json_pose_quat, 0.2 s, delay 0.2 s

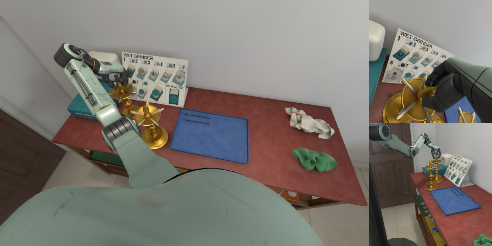R 471 613 277, 2 -1 -100, 97 -24 3, 27, tips 19 31 149, 31 78 150, 8 77 150, -13 51 67. Base. Head 28 57. Camera 92 34 844, 48 26 -84, 47 -88 0
{"arm": {"position": [0.471, 0.613, 0.277], "rotation": [0.012, 0.789, 0.614, 0.006], "gripper": 0.027, "thumb": [0.019, 0.031, 0.149], "index": [0.031, 0.078, 0.150], "middle": [0.008, 0.077, 0.150], "ring": [-0.013, 0.051, 0.067]}, "base": [0.000, 0.000, 0.000], "head": [0.490, 0.991]}

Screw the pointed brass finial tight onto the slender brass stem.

{"arm": {"position": [0.471, 0.612, 0.276], "rotation": [0.008, 0.582, 0.813, 0.008], "gripper": 0.034, "thumb": [0.019, 0.029, 0.149], "index": [0.031, 0.082, 0.150], "middle": [0.008, 0.082, 0.150], "ring": [-0.013, 0.048, 0.078]}}
